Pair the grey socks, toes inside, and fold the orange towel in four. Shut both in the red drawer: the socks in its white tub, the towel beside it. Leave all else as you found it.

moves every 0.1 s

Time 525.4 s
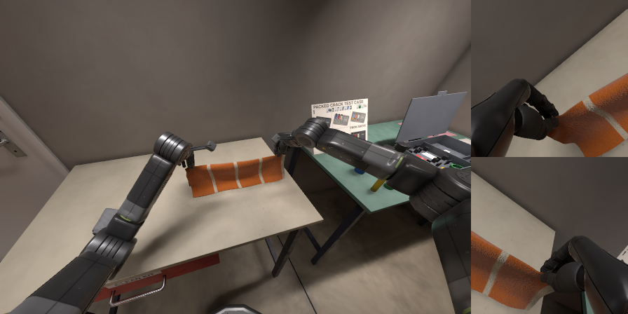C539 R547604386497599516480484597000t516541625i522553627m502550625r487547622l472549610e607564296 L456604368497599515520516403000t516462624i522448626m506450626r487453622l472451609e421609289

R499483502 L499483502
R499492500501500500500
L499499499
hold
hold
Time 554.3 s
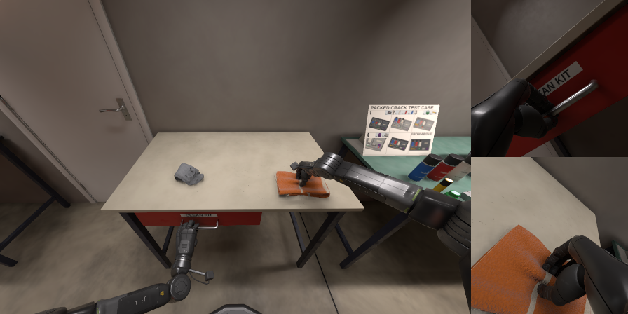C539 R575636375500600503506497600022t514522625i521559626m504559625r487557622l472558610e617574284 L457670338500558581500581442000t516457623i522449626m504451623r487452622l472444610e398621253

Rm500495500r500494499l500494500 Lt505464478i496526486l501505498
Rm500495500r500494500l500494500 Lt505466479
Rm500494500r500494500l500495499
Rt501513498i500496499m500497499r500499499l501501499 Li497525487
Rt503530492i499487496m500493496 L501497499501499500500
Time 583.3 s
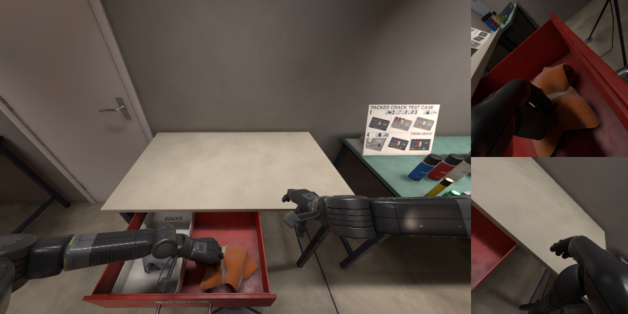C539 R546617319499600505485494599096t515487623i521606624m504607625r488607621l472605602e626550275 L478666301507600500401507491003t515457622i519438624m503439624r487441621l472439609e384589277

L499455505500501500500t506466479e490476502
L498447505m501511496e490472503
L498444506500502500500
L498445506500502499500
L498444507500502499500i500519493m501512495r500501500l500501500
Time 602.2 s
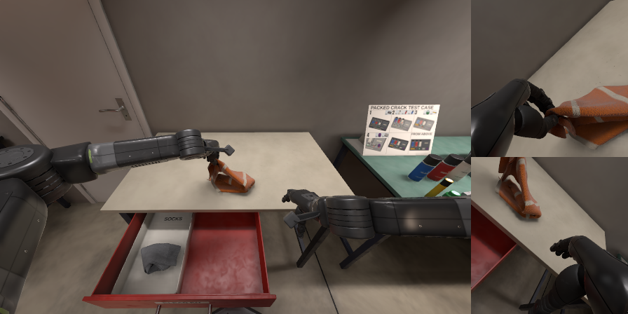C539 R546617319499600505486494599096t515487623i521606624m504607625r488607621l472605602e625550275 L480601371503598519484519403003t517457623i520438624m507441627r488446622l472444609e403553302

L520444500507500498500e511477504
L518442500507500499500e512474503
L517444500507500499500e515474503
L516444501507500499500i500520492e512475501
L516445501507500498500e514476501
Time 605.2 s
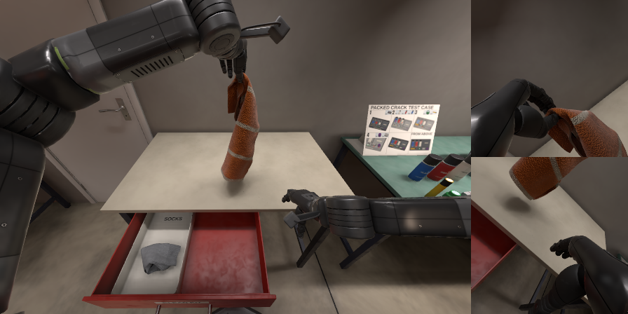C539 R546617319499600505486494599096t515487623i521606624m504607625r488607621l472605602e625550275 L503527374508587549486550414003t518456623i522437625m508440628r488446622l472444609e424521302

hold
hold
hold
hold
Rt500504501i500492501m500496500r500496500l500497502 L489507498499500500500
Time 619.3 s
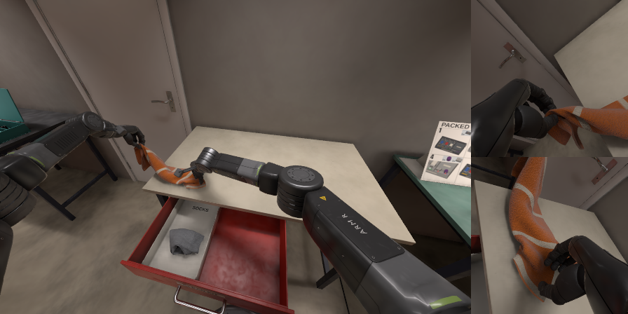C539 R459637376497600504447496584030t515525624i521570626m504570625r488571622l473573610e538575310 L390604399504599516479517404003t518457623i522438625m508441628r488447622l472444609e390559291

R501508499
R501502499
Rm500501500
hold
hold
Rt501499501
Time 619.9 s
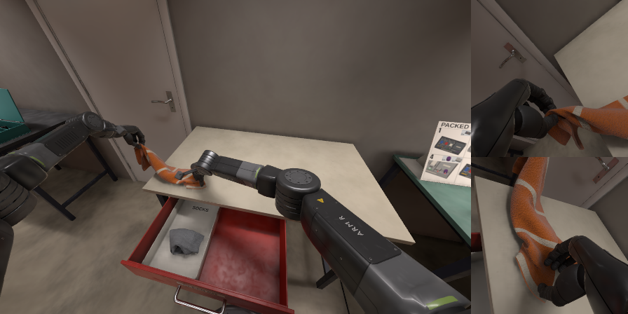C539 R458639376497600504447495584032t514524624i521570626m504570625r488571622l473573610e537576310 L390604399504599517479517404003t518457623i522438625m508441628r488447622l472444609e390560291

Rt501504500i500494500m500495500r500495500l500496500
Rt501505500
R501502499t501505500i500494500m500495500r500495500l500495499
R500502500t500505500i500494500m500495500r500495500l500495499
Rt500504500i500494500m500495500r500495500l500495500
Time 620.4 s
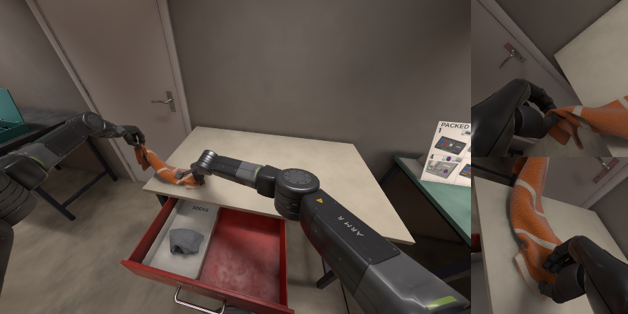C539 R458639377497600504447495584019t515529624i521562626m504563625r488564622l472566609e537576309 L390604399504599516479517404003t518457623i522438625m508441628r488447622l472444609e390560291

R501501500t500504500i500493500m500495500r500495500l500496500
R501501500t500504500i500493499m500495500r500495500l500495500
R501502500t500505500i500493499m500495500r500495500l500495500
R501502500t500505500i500493500m500495500r500495500l500495500
R501501500t500505500m500495500r500495500l500495500
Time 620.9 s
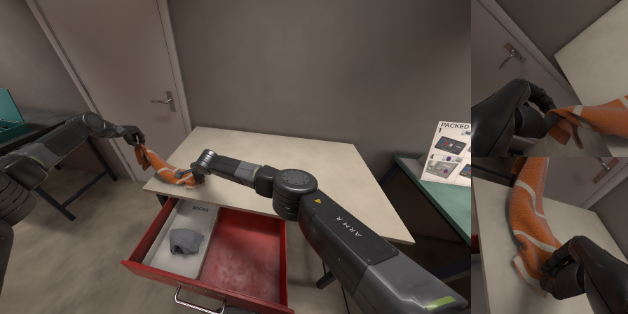C539 R458638377497600504447495584006t515534625i521553626m504556625r488556622l472558609e535576309 L390604399504599517479517404003t518457623i522438625m508441628r488447622l472444609e390560291

R501502500500500500500t500506500i500493499m500495500r500495500l500495500
R501502500t500508499i500494498m500494500r500495500l500495500
R501502499t500504499m500494499r500495500l500495500
Rt500506498i499497499m500496499r500495500l500495500
R502496498t502522493i498489496m501495497
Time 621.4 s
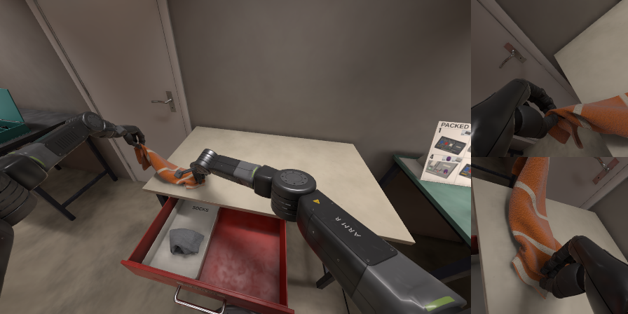C539 R457638378497600504446495584003t514533625i521551626m504551626r488548622l472550609e534576309 L390604399504599517479517404003t518457623i522438625m508441628r488447622l472444609e390560292

R503486498t505538484i497481492m501491495
R508474496501501500500t507547474i497474487m501488493 L505497497
R515464493501502501500 L511494493
R524460489501503501500m501487493 L518491490
R530460487501504501500t507546474 L521490488
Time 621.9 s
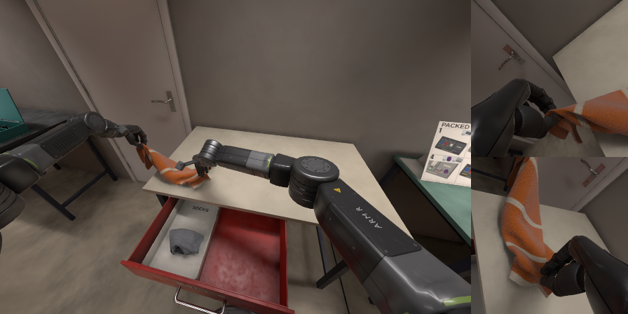C539 R464624375497600506449493586000t515536625i521552626m505551626r488547622l472549609e546569312 L395603397504599517479517404003t518457623i522438625m508441628r488447622l472444609e387558289

R532461486502504501500i497473486e542483505 L524490487
R533461486502504501500 L525491487
R532461485501505501500 L527490486
R532461486501505501500 L527489486
R532462486501504501500 L528489485
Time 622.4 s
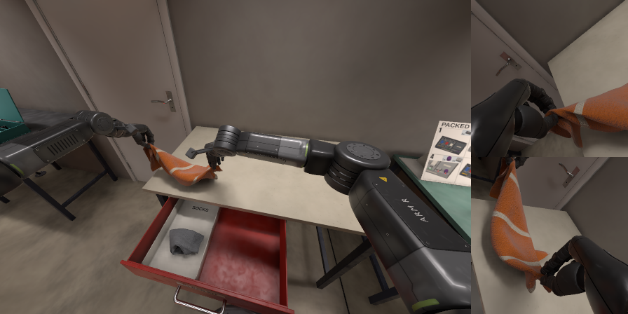C539 R480605368495599510456489589000t515537625i521552626m507551626r488547622l472549609e566560313 L407598391504599517479517404003t518457623i522438625m508441628r488447622l472444609e382555284

R532462486501504501500 L529489485
R532462486501504501500 L529488485e497491496
R533461486502505500500 L529489485e498491497
R532462486502505500500 L528489486e499493498
R532461486502504501500t507545474 L527490486e500494499
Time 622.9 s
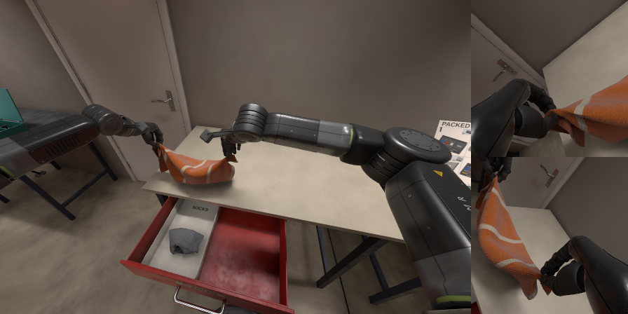C539 R495586362495599514464485592000t514537625i521552626m507551626r488547622l472549609e581550310 L421593384504599517479517404003t518457623i522438625m508441628r488447622l472444609e380551281

R532462486501504501500 L525489487
R532463486501504501500 L524490488
R529467487501504500500 L523492489
R523472489501503500500 L520492490
R516481492501502500500 L515494492
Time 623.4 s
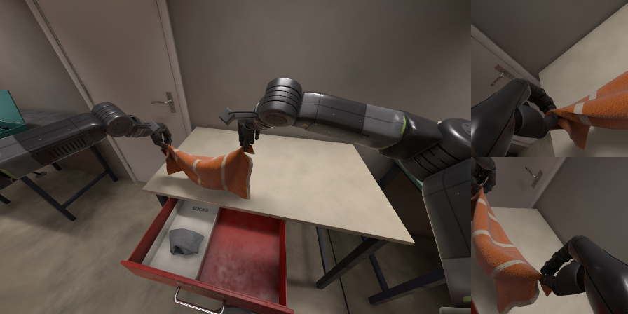C539 R508571356494598516470483594000t514537625i521552626m507551626r488547622l472549609e593542304 L431590379504599517479517404003t518457623i522438625m508441628r488447622l472444609e380550282

R508490496 L508497496
hold
hold
L500499499
hold
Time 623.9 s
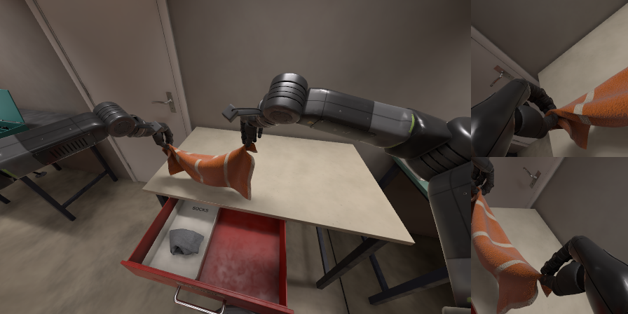C539 R510570356495598517470482594000t514537625i521552626m507551626r488547622l472549609e595541303 L433590379504599516479517404003t518457623i522438625m508441628r488447622l472444609e381550282

hold
hold
hold
hold
hold
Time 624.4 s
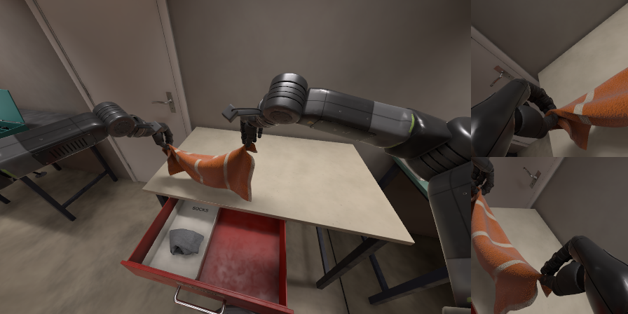C539 R509570356495598517470482594000t514537625i521552626m507551626r488547622l472549609e595541303 L432590379504599516479517404003t518457623i522438625m508441628r488447622l472444609e381550282

hold
hold
hold
hold
hold
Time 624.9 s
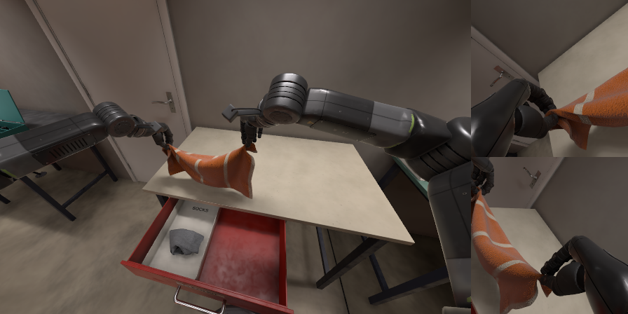C539 R509570356495598517470482594000t514537625i521552626m507551626r488547622l472549609e595541303 L432590379504599516479517404003t518457623i522438625m508441628r488447622l472444609e381550282

hold
hold
hold
hold
hold
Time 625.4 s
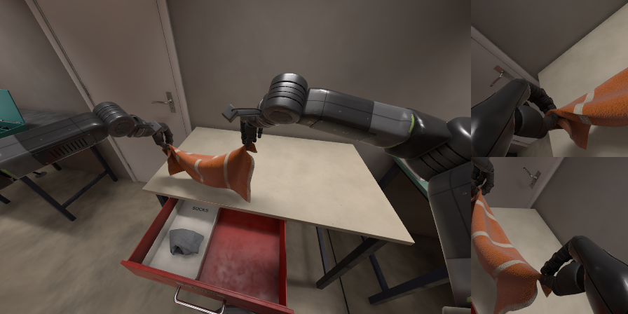C539 R509570356495598517470482594000t514537625i521552626m507551626r488547622l472549609e595541303 L432590379504599516479517404003t518457623i522438625m508441628r488447622l472444609e381550282

hold
hold
R505510502500501500500 L504501501
R509521506500502500500 L507504503
R515532512500503500500 L509506504
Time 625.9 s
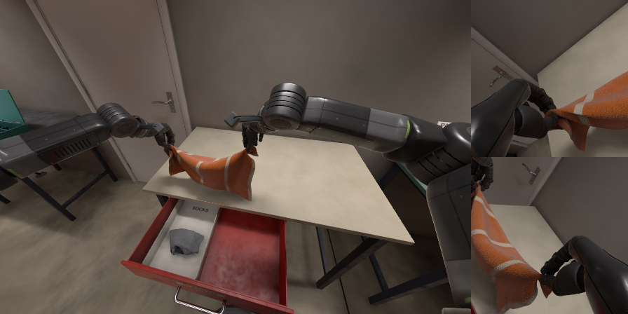C539 R511575358495598517472483594000t514537625i521552626m507551626r488547622l472549609e596544303 L434591380504599516479517404003t518457623i522438625m508441628r488447622l472444609e382550283

R518533518500504500500 L508505505
R519530526500504500500 L509506505
R519524533500504500500 L510507506
R519519538501504500500 L511509507
R519519539501504500500 L512509508
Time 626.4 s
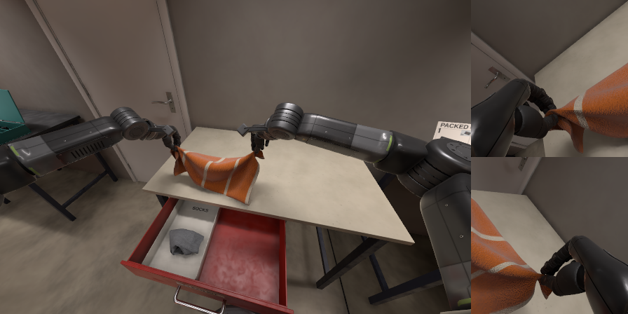C539 R521589373496599517479483596000t514537625i521552626m507551626r488547622l472549609e598552303 L439596383504599516479517404003t518457623i522438625m508441628r488447622l472444609e385551287

R517521537500503500500 L512510508e509501509
R516524535500503500500 L512509508501500500500
R514528533500503500500 L512509508
R513529532500503500500 L512509508
R512532531500503500500 L512509508
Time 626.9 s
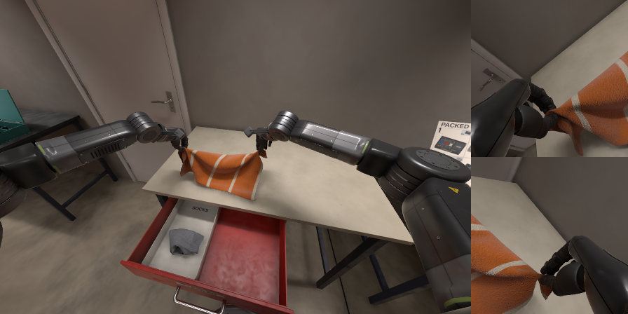C539 R528603391497599516483484597000t514537625i521552626m507551626r488547622l472549609e593558305 L444601388504598517478518404003t518457623i522438625m508441628r488447622l472444609e389553292

R512532531500503500500 L512510508
R510531528500503500500 L512510508
R509530525500502500500 L511509508
R508529521500502500500 L512509508
R507528519499501500500 L511509508
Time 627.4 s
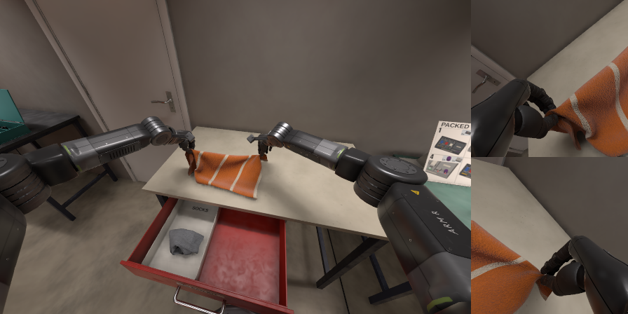C539 R533619404498599514487486598000t514537625i521552626m507551626r488547622l472549609e584566309 L450606392504598517478517404003t518457623i522438625m508441628r488447622l472444609e395555296

R505526516 L511508508
R505525515499500500500 L510507507
R504525514499500499500 L509507506
R504524515499500499500 L508506505
R504523514499500500500 L507505505
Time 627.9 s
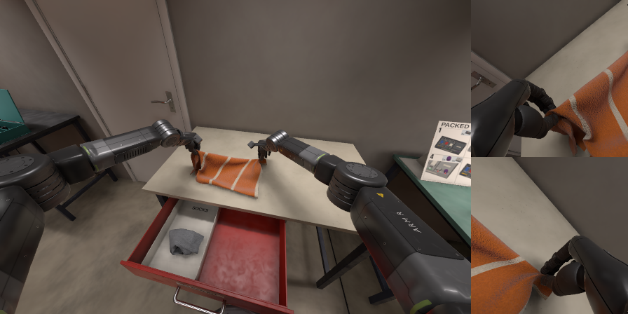C539 R535633413498599511487489598000t514537625i521552626m507551626r488547622l472549609e570572311 L455611396504598517478517404003t518457623i522438625m508441628r488447622l472444609e401558300

R504520512499500500500 L506504504
R503513506 L505503502
hold
hold
hold
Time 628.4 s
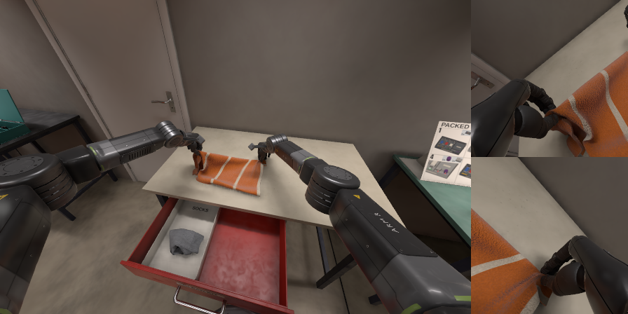C539 R535637415498599510487489599000t514537625i521552626m507551626r488547622l472549609e558575312 L456612397504598517479518404003t518457623i522438625m508441628r488447622l472444609e403559301

hold
hold
hold
R500499497 L499499499
hold
R501499497
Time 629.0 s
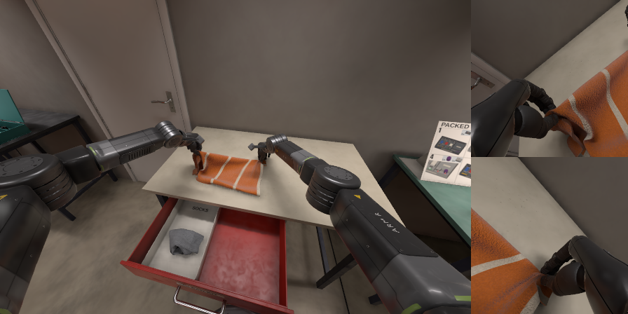C539 R535637415499599511487489599000t514537625i521552626m507551626r488547622l472549609e558575312 L456612397504598517479518404003t518457623i522438625m508441628r488447622l472444609e403559301

R501499497
hold
hold
hold
R501499498500502500500t507544475i497473486
R501499498500503500500t504530486i498486494m498495496r499507501l498506501
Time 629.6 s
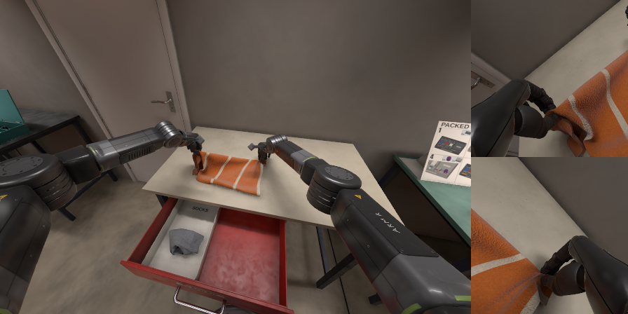C539 R535637415499599510488490599000t514537625i521552626m507551626r488547622l472549609e559575312 L456612397504598517479518404003t518457623i522438625m508441628r488447622l472444609e403559301

R500499498500503500500t502504497i500505499m498511500r499516501l499516501
R501499497500503500500t501486499i500517500m498519499r499523500l500522500
R501498497500504500500t502482500i501519499m499517499r501517499
R501496498500504500500t501482501i501516499m499512500r501509499l501509499
R500488497500503500500i500506499m500504500r501504500l501504499
